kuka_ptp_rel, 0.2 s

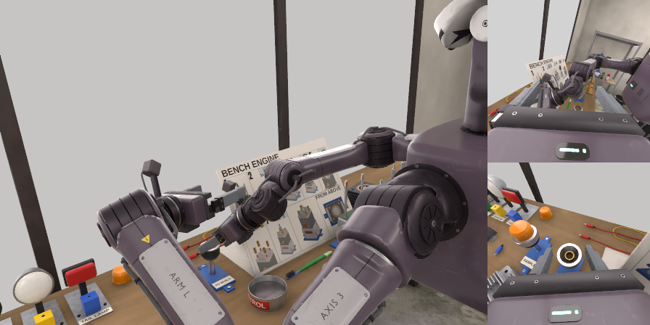R joints 82 -9 -91 73 -46 -46 -57, 566 255 107, 70 38 -61, 48 -88 0, 64. L joints -15 66 42 105 -69 60 -121, 422 311 307, 26 -96 -7, -95 -27 17, 110. Torso joints 663. Base. Camera -197 699 618, 76 -56 -33, -61 -79 -6

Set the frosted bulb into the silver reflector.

R: PTP_REL {A1 1.11, A2 0.52, A3 1.90, A4 2.31, A5 -2.37, A6 -0.52, A7 0.82}
L: PTP_REL {A1 -0.01, A2 -0.04, A3 0.06, A4 0.06, A5 -0.03, A6 -0.03, A7 0.02}
